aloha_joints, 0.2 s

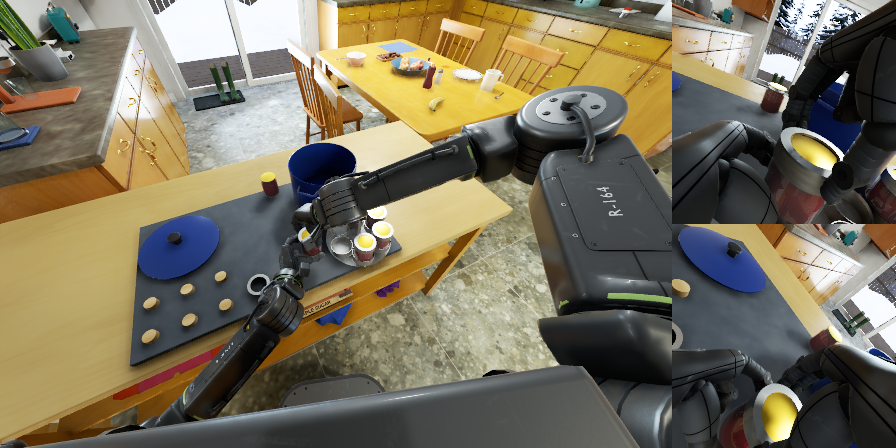R joints 101 26 -116 117 51 -49 72, 455 15 127, -1 -1 -100, 78 62 -1, 48, tips 13 9 105, 20 70 105, 6 71 105, -8 36 47, -18 35 43. L joints 0 19 -44 124 -33 -57 121, 455 16 82, 58 -68 -45, -76 -65 0, 59, tips 12 -3 105, 20 -74 106, 5 -74 105, -8 -34 52, -18 -33 47. Torso joints 719. Base. Camera 128 -10 582, 61 -7 -79, -12 -99 0
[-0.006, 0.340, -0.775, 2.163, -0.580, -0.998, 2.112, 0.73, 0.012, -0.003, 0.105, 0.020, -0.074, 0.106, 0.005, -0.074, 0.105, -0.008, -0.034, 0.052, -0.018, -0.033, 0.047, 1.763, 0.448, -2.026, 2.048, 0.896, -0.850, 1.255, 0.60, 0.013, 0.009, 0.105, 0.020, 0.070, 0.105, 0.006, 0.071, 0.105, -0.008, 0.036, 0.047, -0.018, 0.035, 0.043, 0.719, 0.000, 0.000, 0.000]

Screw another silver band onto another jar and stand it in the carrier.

[0.126, 0.574, -0.799, 2.166, -0.206, -0.768, 2.011, 0.80, 0.013, 0.000, 0.105, 0.020, -0.077, 0.106, 0.005, -0.078, 0.105, -0.008, -0.034, 0.054, -0.018, -0.033, 0.047, 1.890, 0.442, -2.182, 1.929, 1.454, -0.421, 0.361, 0.41, 0.016, 0.046, 0.094, 0.018, 0.051, 0.102, 0.005, 0.050, 0.100, -0.009, 0.035, 0.047, -0.018, 0.035, 0.043, 0.718, 0.000, 0.000, 0.000]
